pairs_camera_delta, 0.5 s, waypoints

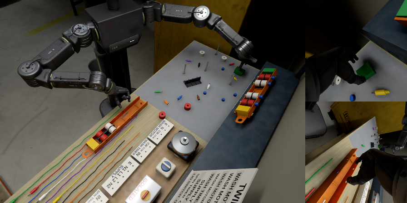R -144 8 1014, 27 85 45, 64 -51 57, 30, tips 13 10 105, 12 68 105, 5 36 62, -9 34 56, -18 33 50. L 557 -225 1211, -1 61 79, -68 58 -45, 52, tips 13 -7 105, 20 -71 105, 5 -71 105, -8 -34 55, -17 -33 50. Base. Camera 1748, 1 -61 -79

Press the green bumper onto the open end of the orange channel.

R: position x=-1 y=+0 z=+0 rotation rx=+0.2 ry=-0.2 rz=+0.1 grip=+1 thumb thumb_x=+0 thumb_y=-1 thumb_z=+0 index index_x=+0 index_y=+0 index_z=+0 middle middle_x=+0 middle_y=+0 middle_z=-1 little little_x=+0 little_y=+0 little_z=+0 | L: position x=-2 y=+0 z=+0 rotation rx=+0.1 ry=+0.0 rz=+0.1 grip=+1 thumb thumb_x=+0 thumb_y=+0 thumb_z=+0 index index_x=+0 index_y=+0 index_z=+0 middle middle_x=+0 middle_y=+0 middle_z=+0 little little_x=-1 little_y=+0 little_z=+0 | base forward=+0 left=+0 turn_left=+0.0
